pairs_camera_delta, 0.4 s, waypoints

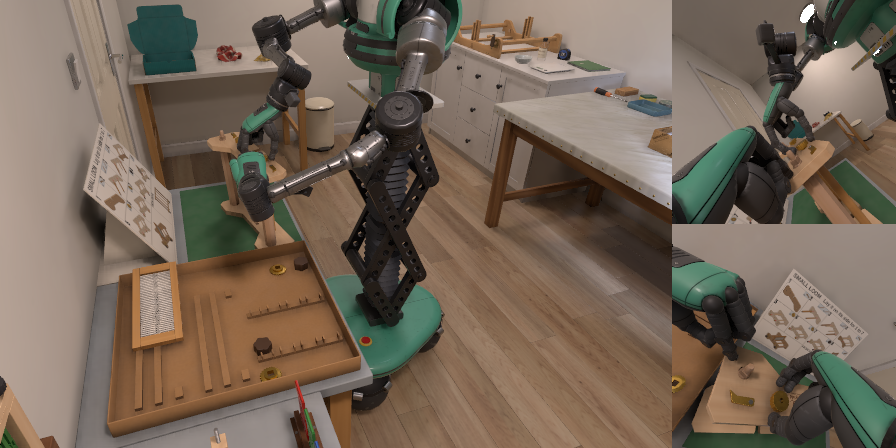R -190 -171 1196, 4 83 56, -98 14 -14, 34, tips 15 22 124, 24 71 125, 7 71 125, -10 39 64, -22 39 59. L -189 -110 1120, -17 19 97, 17 97 -16, 0, tips 21 -44 81, 17 -48 124, 6 -43 75, -10 -40 66, -23 -39 59. Base. Camera 750, 0 -84 -54

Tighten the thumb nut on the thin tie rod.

R: position x=+0 y=-2 z=+1 rotation rx=-1.2 ry=-16.1 rz=-11.0 grip=-1 thumb thumb_x=+0 thumb_y=+0 thumb_z=+0 index index_x=+0 index_y=+0 index_z=+0 middle middle_x=+0 middle_y=+0 middle_z=+0 ring ring_x=+0 ring_y=+1 ring_z=+1 little little_x=+0 little_y=+0 little_z=+1 | L: position x=+1 y=+10 z=+6 rotation rx=-0.5 ry=+0.4 rz=-0.6 thumb thumb_x=+0 thumb_y=+0 thumb_z=+0 index index_x=+3 index_y=+15 index_z=-7 middle middle_x=+0 middle_y=+0 middle_z=+0 ring ring_x=+0 ring_y=+0 ring_z=+0 little little_x=+0 little_y=+0 little_z=+1
